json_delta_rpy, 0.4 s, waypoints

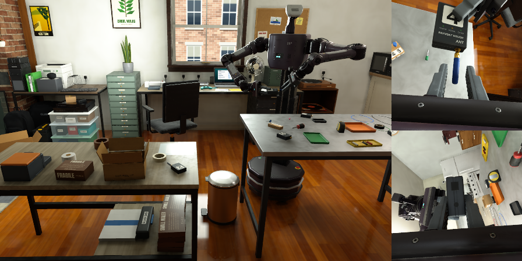R 428 10 306, 12 99 -4, -22 -1 -98, 24. L 382 102 327, 0 -67 -75, -79 -45 41, 28. Base. Camera 2336 673 710, -78 -53 -34, -57 82 1

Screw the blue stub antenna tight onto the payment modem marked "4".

{"right": {"position": {"x": -0.4, "y": 0.3, "z": 0.4}, "rotation": {"roll": 0.1, "pitch": 0.0, "yaw": 0.0}, "grip": 0.00}, "left": {"position": {"x": -1.8, "y": -4.2, "z": -7.5}, "rotation": {"roll": -23.3, "pitch": -8.8, "yaw": 13.4}}, "base": {"forward": 0.0, "left": -0.3, "turn_left": 0.0}}
